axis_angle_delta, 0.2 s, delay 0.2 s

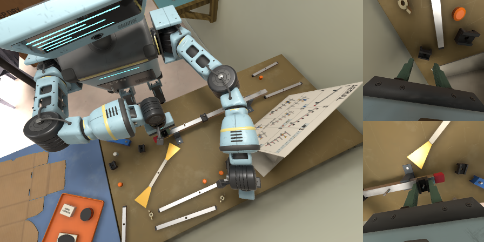R 407 95 101, 0 0 -100, 12 -99 0, 27. L 717 362 63, 14 31 -94, -91 41 0, 50. Base. Camera 692 155 779, -42 4 -91, 29 95 -9

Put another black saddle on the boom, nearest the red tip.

right position: 0.0 0.0 -1.5; gripper: 0.0
left position: 0.0 0.0 0.0
base: 0.0 0.0 0.0
